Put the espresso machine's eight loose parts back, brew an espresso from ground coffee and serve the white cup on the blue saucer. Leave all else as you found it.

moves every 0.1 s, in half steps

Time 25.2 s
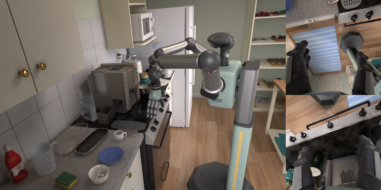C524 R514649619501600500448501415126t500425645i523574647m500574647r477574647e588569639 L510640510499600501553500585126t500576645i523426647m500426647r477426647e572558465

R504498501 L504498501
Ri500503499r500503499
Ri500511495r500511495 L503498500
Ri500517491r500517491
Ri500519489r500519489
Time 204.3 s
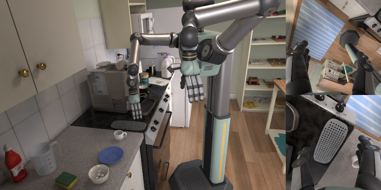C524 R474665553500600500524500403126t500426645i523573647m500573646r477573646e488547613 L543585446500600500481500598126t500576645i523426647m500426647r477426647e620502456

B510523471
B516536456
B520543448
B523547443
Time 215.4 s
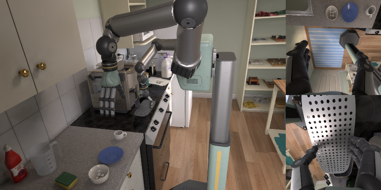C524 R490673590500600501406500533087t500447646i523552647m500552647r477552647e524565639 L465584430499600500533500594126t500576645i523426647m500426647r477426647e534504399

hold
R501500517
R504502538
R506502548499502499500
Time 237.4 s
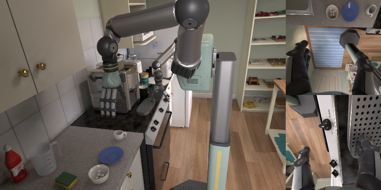C524 R523683632502600501406502533126t500424645i523574647m500574646r477574647e571568660 L466585429499600500533500594126t500576645i523426647m500426647r477426647e534504398

hold
R497502497
R497502497
R496502499
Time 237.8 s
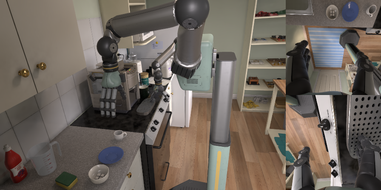C524 R522683632502600501406501534126t500424645i523573647m500574646r477574647e571568660 L466585429499600500533500594126t500576645i523426647m500426647r477426647e534504398

Ri500501500
R498502496
Rm500501500
hold
R501502496
R501502496499500499500
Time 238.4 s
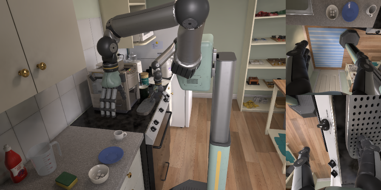C524 R522684633502600501406501534126t500424645i523574647m500575646r477574647e570568660 L466585429499600500533500594126t500576645i523426647m500426647r477426647e534504398

hold
Rm500499501
R505498497
R517490496
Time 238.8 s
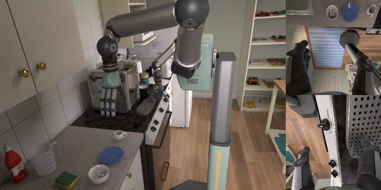C524 R523683633502600500406502534126t500424645i523574646m500575647r477574647e571568660 L465585429499600500533500594126t500576645i523426647m500426647r477426647e534504398

R528486495
R538492496
R545498497
R546500496m500500499
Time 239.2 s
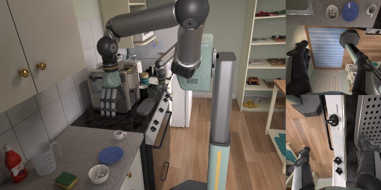C524 R531681633502600500406502534126t500424645i523574647m500574647r477574647e579567661 L466585429499600500533500594126t500576645i523426647m500426647r477426647e534504398

R535506496
R518520497
R503522500
R493512499
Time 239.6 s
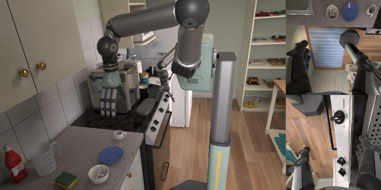C524 R534685633502600500406502534126t500424645i523574647m500574646r477574647e583568661 L465585429499600500533500594126t500576645i523426647m500426647r477426647e534504398

R490502499
R493500499
R496500499
R494500498
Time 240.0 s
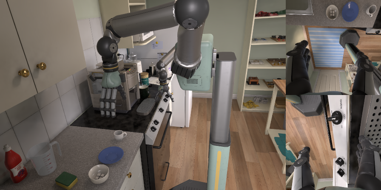C524 R533685634502600500406502534126t500424645i523574647m500574646r477574647e581568661 L465585429499600500533500594126t500576645i523426647m500426647r477426647e534504398

R494500498
hold
hold
hold
Ri500502499
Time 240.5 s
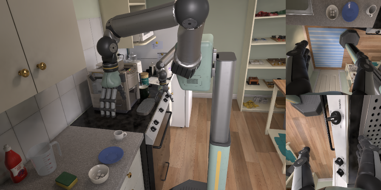C524 R532685634502600500406502534126t500424645i523573647m500574646r477574647e581568661 L465585429499600500533500594126t500576645i523426647m500426647r477426647e534504398

R508496494501498501500t500503500i500499499m500496500r500497500
R523482486501494501500t500507500i500495499m500492500r500493500
R530474481500480503500t500509500i500491500m500490500r500491500
R516478479503458505500t500510500i500490500m500490500r500490500
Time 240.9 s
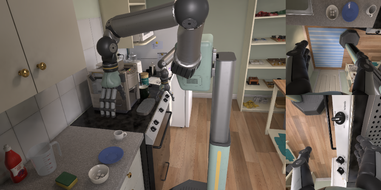C524 R535681632501600500404500527117t500431645i523567647m500566647r477567647e586568661 L465585429499600500533500594126t500576645i523426647m500426647r477426647e534504398

R499484480506442508500t500509500i500490500m500490500r500490500
R485490481506438508500t500508500i500490500m500495500r500490500
R478494483506438508500t500506499i500496500m500495500r500496500
R475494483507438507500t500506499i500496500m500495500r500496500
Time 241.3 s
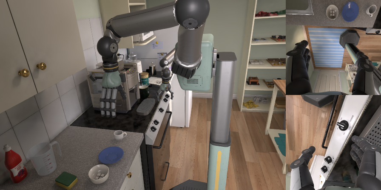C524 R533679629493600503402494481099t500441646i523556647m500557647r477556647e588568661 L466585429499600500533500594126t500576645i523426647m500426647r477426647e534504398

R476494484510438506500t500502501i500497500r500497500
R478496486512438508500t500497500i500499500m500499500r500500499
R478496486512438508500t500499500i500499500m500499500r500499500
R478496483513438506500t500504499i500499500
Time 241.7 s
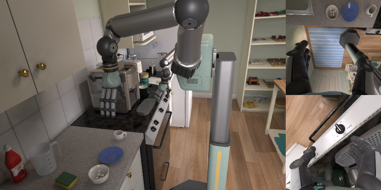C524 R528678627485599506422492438095t500441646i523554647m500554646r477554646e587568661 L465585429499600500533500594126t500576645i523426647m500426647r477426647e534504398

R476496484514438505500t500513500i500494500m500493500r500493500
R475498486517440505500t500501500i500499500m500499500r500499500
R474498485517440505500t500500499m500501500
R475498486517440505500t500497499e516494500
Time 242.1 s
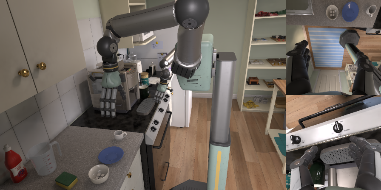C524 R522677625477597509458499409087t500446645i523552647m500551647r477552647e584569661 L465585429499600500533500594126t500576645i523426647m500426647r477426647e534504398

R477496487520438504500
R475496486520440504500
R476498484521442503500
R475498486524442503500
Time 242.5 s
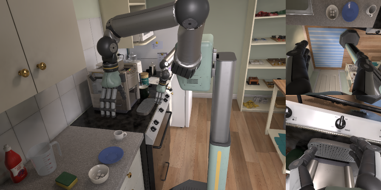C524 R516676623469595511503513401090t500445645i523552647m500552646r477552647e581569661 L466585429499600500533500594126t500576645i523426647m500426647r477426647e534504398

R475498486524442503500
R475498486524442503500
R475498486527442503500
R477498487528442501500
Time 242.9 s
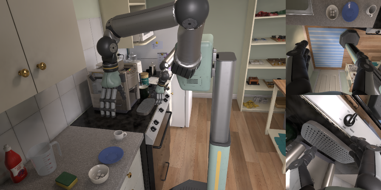C524 R511676621463592513539529412090t500445645i523552647m500553646r477552647e578570661 L465585429499600500533500594126t500576645i523426647m500426647r477426647e534504398

R477500487530444500500
R475498486531444501500
R474498485531444501500
R475498486533446499500e524510500
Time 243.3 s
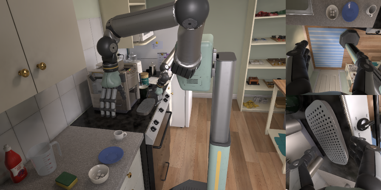C524 R505676619454587516573547450090t500445645i523552647m500553646r477552647e576572661 L465585429499600500533500594126t500576645i523426647m500426647r477426647e534504398

R481500488527456500500e530510500
R491500492514478499500e531506501
R497498495
R500498494500500500500
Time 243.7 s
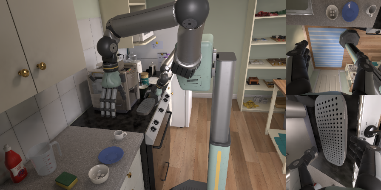C524 R503676618451585517581552472090t500445645i523552647m500553646r477552647e576574660 L466585429499600500533500594126t500576645i523426647m500426647r477426647e534504398

hold
hold
R496522499
R490540505
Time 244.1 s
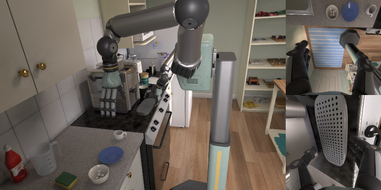C524 R502677618451585517580552472090t500445645i523552647m500553646r477552647e576575660 L466585429499600500533500594126t500576645i523426647m500426647r477426647e534504398

R482536508
R474520509
R465510509
R458504511
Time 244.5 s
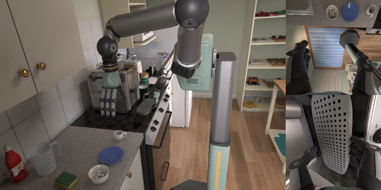C524 R497683621451585517581552472090t500445645i523553647m500553646r477553647e571577659 L465585429499600500533500594126t500576645i523426647m500426647r477426647e534504398

R451500513
R451500516
R451498516e487492499
R456498514e486492498
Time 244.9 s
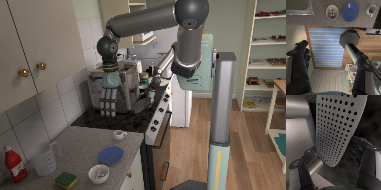C524 R486683625451586517581552471090t500445645i523555646m500553646r477553647e565577658 L465585429499600500533500594126t500576645i523426647m500426647r477426647e534504398

R471498506
R490500499
Ri500496500
hold
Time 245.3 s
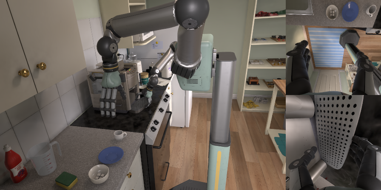C524 R483683626451586517581552471090t500445645i523556646m500553646r477553647e562577658 L466585429499600500533500594126t500576645i523426647m500426647r477426647e535504398

Ri500494500
R494500498i500494501
R490500499i500493501
R486500501
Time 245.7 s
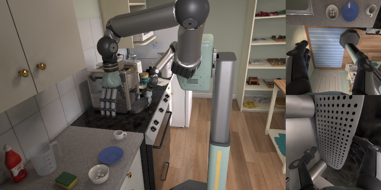C524 R482683626452586517581551471091t500445645i523557646m500554646r477553647e562577658 L466585429499600500533500594126t500576645i523426647m500426647r477426647e534504398

R483500501500500503500i500491501
R501500496500500500500i500489502 L500504494
R504500496500500503500i500487502m500496501
Ri500487502 L500502497
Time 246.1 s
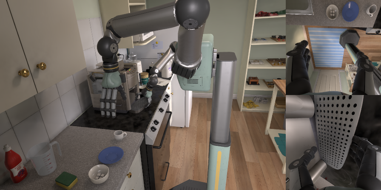C524 R483683626452586517581551471091t500445645i523556646m500554646r477553647e562577658 L466585429499600500533500594126t500576645i523426647m500426647r477426647e534504398

R497498497m500499500
Ri500488501
Ri500488501
Ri500487501
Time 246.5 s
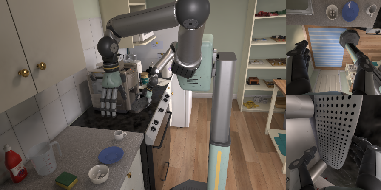C524 R483683626452586517581551471090t500445645i523555646m500553646r477553647e562577658 L466585429499600500533500594126t500576645i523426647m500426647r477426647e535504398

R494500495
R494500492
R494498492i500486501
R495498490
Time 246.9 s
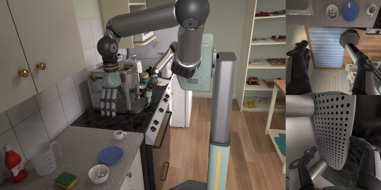C524 R482683626451586517581552471090t500445645i523548647m500553646r477553647e561577658 L466585429499600500533500594126t500576645i523426647m500426647r477426647e535504398

R496500489
R496500489i500496500
R497500492i500498500
R497500492i500499500
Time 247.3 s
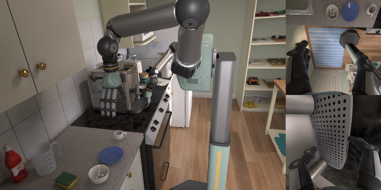C524 R482683625451585517581552471090t500445645i523546647m500553646r477553647e560577657 L466585429499600500533500594126t500576645i523426647m500426647r477426647e535504398

R495500490i500501500
R495500490i500502500
R497500492i500502500
R497500492i500502500
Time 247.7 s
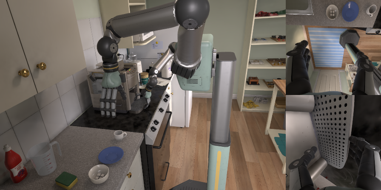C524 R480683623451585517581552471090t500445645i523550647m500553646r477553647e559578657 L466585429499600500533500594126t500576645i523426647m500426647r477426647e535504398

Ri500502500
hold
R500502497i500501500
R497502497i500502499
R497500497
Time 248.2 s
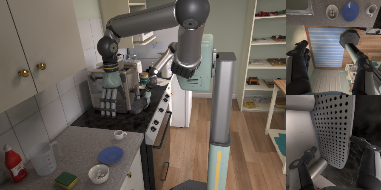C524 R480683623451585517580552471090t500445645i523552647m500553646r477553647e559578657 L466585429499600500533500594126t500576645i523426647m500426647r477426647e535504398

R497500497i500501500
R497500497
R496500496
hold
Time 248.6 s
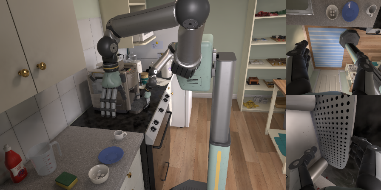C524 R479683624451585517581552471090t500445645i523554646m500554646r477553647e558578657 L466585429499600500533500594126t500576645i523426647m500426647r477426647e535504398

R497500497
Ri500498500
hold
Ri500497500
Rm500498501
R503498497t500502500i500498500
R518496497t500505500i500499500m500499500
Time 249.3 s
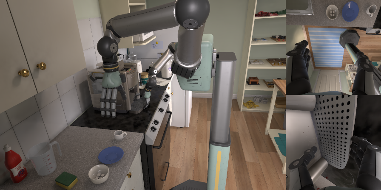C524 R479683624451586517581552471091t500446645i523554646m500554647r477553647e558578657 L466585429499600500533500594126t500576645i523426647m500426647r477426647e535504398

R534496498t500508500
R543498500t500510500m500501500
R544496504500498500500t500508500
R538498515500492500500t500506500
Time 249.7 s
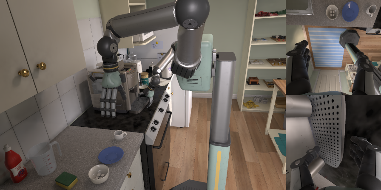C524 R487682625451585517581552472082t500454645i523554646m500554647r477553647e566577659 L466585429499600500533500594126t500576645i523426647m500426647r477426647e535504398

R529500528500484500500t500504500
R523502534500480500500t500504500
R518502537501480501500
R517504539501480501500t500503500
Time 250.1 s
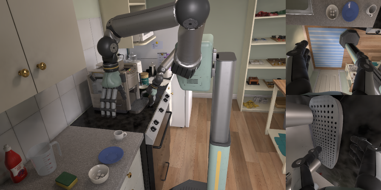C524 R492682632449585510583553483078t500459645i523554646m500554647r477553647e579574660 L466585429499600500533500594126t500576645i523426647m500426647r477426647e535504398

R519504538500480500500
R521504537500480500500t500502500
R519502538500480500500t500503500
R518502537500480500500
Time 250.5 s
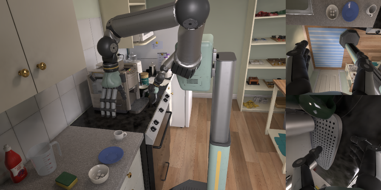C524 R496683641447585503585553496076t500461645i523554646m500554647r477553647e588572661 L466585429499600500533500594126t500576645i523426647m500426647r477426647e535504398

R517504539500482500500t500503500
R518504537500482500500t500503500
R518502534500482500500t500503500
R511502521500488500500t500503500
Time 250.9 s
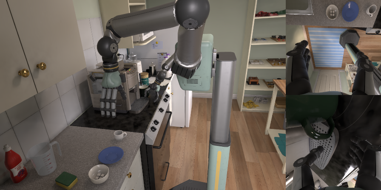C524 R500683650447585495584553508073t500464645i523554646m500554647r477553647e594570660 L466585429499600500533500594126t500576645i523426647m500426647r477426647e535504398

Rt500504500
Rt500502500i500497501m500498500r500498500
Rt500512498i500490501m500492501r500491501
Rt500502500i500496500m500497500r500497500
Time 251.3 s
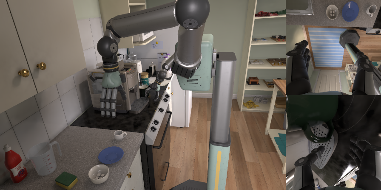C524 R500683651447585494584553510066t500468644i523550647m500552647r477551647e594570660 L466585429499600500533500594126t500576645i523426647m500426647r477426647e535504398

Ri500496500m500496500r500496500
Ri500495500m500495500r500495500
Ri500491500m500491500r500491500
Ri500489500m500489500r500489500
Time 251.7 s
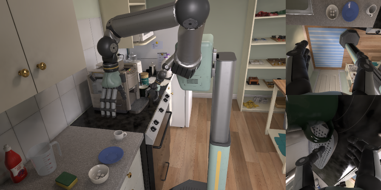C524 R500683651447585494584553510059t500469645i523543647m500545647r477544647e594570660 L466585429499600500533500594126t500576645i523426647m500426647r477426647e535504398

Ri500489500m500489500r500489500
Ri500495500m500489500r500494500
Ri500495500m500495500r500495500
Rt500501500i500499500m500499500r500499500
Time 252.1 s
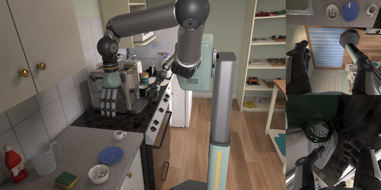C524 R500683651447585494584553510047t500468645i523534647m500533647r477534647e594570660 L466585429499600500533500594126t500576645i523426647m500426647r477426647e535504398

Rt500512498i500493499m500495499r500493499
Rt500499500i500498499m500498499r500498499
Ri500498500m500498500r500498500
hold
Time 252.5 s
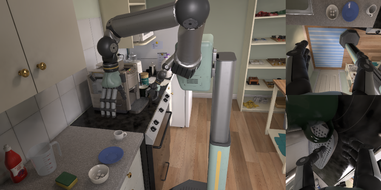C524 R500683651447585494584553510043t500470645i523531646m500531647r477531646e594570660 L466585429499600500533500594126t500576645i523426647m500426647r477426647e535504398

hold
hold
R491504498
R482508500501500499500
R477510501
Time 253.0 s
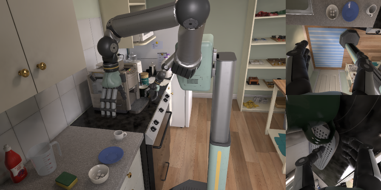C524 R498684651448585494585553510045t500468645i523530647m500531647r477531647e591571660 L466585429499600500533500594126t500576645i523426647m500426647r477426647e535504398

R477506501
R487502499
R497500497
hold
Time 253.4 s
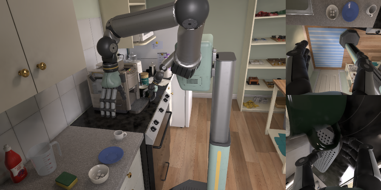C524 R495685652448585494585552510045t500468645i523530647m500531647r477531647e588571661 L466585429499600500533500594126t500576645i523426647m500426647r477426647e535504398

hold
hold
hold
R497500495
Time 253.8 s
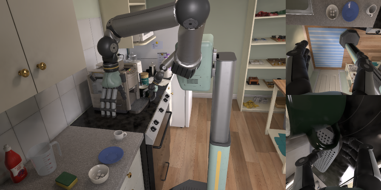C524 R495685652448585494585552510045t500468645i523530647m500531647r477531647e588571661 L466585429499600500533500594126t500576645i523426647m500426647r477426647e535504398

R494502495e489500501
R493502493
R492500491
R493500486499500499500
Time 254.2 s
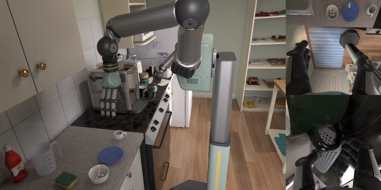C524 R494685651448585494585552510045t500468645i523530647m500531647r477531647e586571661 L466585429499600500533500594126t500576645i523426647m500426647r477426647e535504398

R493500486
R493500486
R493500486
R492500485
